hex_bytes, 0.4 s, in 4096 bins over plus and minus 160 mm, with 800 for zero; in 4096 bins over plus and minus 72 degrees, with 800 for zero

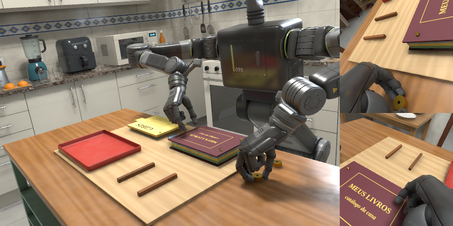R 27 323 927, 37 89 -27, -61 1 -79, 33, tips 13 14 124, 15 80 125, 6 44 74, -10 40 67, -22 39 60. L 173 380 658, 1 100 0, 100 -1 -6, 19, tips 15 -28 124, 24 -62 125, 7 -63 125, -10 -43 56, -22 -42 51. Base. Camera 395, -3 29 96, 99 12 0

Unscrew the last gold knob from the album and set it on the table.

82971C7ED7587AD99DA6B80C7FA8008008008008008008008008008008008008008007FE75C800800800A4D7FE85F80380278E80280079180280281782A7FB80C819800800800
